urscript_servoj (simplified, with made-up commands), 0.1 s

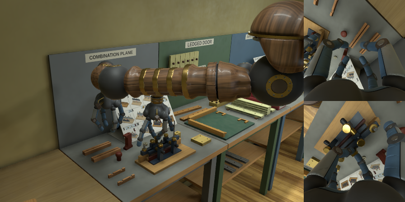R joints 5 72 -86 70 71 -88 56, 728 116 110, 1 -1 -100, 99 15 0, 6, tips 0 -12 178, 115 0 177, 0 14 178, -116 0 177. L joints 36 83 -94 64 85 -83 -65, 851 313 167, 0 0 -100, 6 100 0, 56, tips 0 38 179, 38 0 179, 0 -38 179, -38 0 179. Torso joints 395. Base. Camera -248 854 728, 76 -55 -33, -58 -81 1
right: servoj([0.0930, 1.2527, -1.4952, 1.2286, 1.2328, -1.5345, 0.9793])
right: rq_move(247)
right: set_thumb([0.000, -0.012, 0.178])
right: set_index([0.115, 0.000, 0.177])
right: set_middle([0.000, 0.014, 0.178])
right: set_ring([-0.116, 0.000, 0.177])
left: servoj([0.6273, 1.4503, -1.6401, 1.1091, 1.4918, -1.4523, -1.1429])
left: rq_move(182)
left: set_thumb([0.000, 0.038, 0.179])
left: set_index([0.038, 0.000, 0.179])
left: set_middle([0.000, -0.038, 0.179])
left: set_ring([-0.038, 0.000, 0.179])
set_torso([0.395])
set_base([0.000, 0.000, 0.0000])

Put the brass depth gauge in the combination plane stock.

right: servoj([0.0913, 1.2412, -1.4982, 1.2208, 1.2233, -1.5253, 0.9749])
right: rq_move(255)
right: set_thumb([0.000, -0.001, 0.171])
right: set_index([0.116, 0.000, 0.177])
right: set_middle([0.000, -0.003, 0.168])
